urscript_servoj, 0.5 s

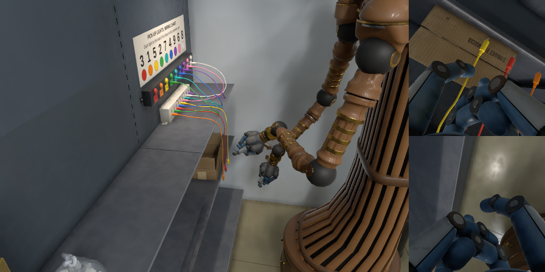R joints 90 28 -135 62 11 -31 -108, 442 -324 381, 30 -2 -95, -82 50 -27, 0, tips 0 28 137, 20 1 179, 0 -24 92, -20 0 178. L joints 43 19 -110 99 -29 -68 59, 585 -113 749, 78 -12 -62, -58 26 -77, 0, tips 0 -28 136, 17 0 179, 0 24 91, -18 0 179. Torso joints 398. Base. Camera 379 1309 1641, 23 -85 -48, -97 -23 -5
servoj([1.5626, 0.4954, -2.3515, 1.0895, 0.1894, -0.5463, -1.8837]) # right
rq_move(255) # right
set_thumb([0.000, 0.028, 0.137]) # right
set_index([0.020, 0.001, 0.179]) # right
set_middle([0.000, -0.024, 0.092]) # right
set_ring([-0.020, 0.000, 0.178]) # right
servoj([0.7576, 0.3296, -1.9255, 1.7323, -0.5133, -1.1936, 1.0270]) # left
rq_move(255) # left
set_thumb([0.000, -0.028, 0.136]) # left
set_index([0.017, 0.000, 0.179]) # left
set_middle([0.000, 0.024, 0.091]) # left
set_ring([-0.018, 0.000, 0.179]) # left
set_torso([0.398])
set_base([0.000, 0.000, 0.0000])

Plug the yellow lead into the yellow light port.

set_thumb([0.000, 0.035, 0.122]) # right
set_index([0.020, 0.000, 0.179]) # right
set_middle([0.000, -0.023, 0.105]) # right
servoj([0.8064, 0.2892, -1.9457, 1.6641, -0.5514, -1.1033, 1.1872]) # left
set_thumb([0.000, -0.034, 0.122]) # left
set_middle([0.000, 0.023, 0.104]) # left
set_ring([-0.017, 0.000, 0.179]) # left
set_base([0.000, 0.000, 0.0001])
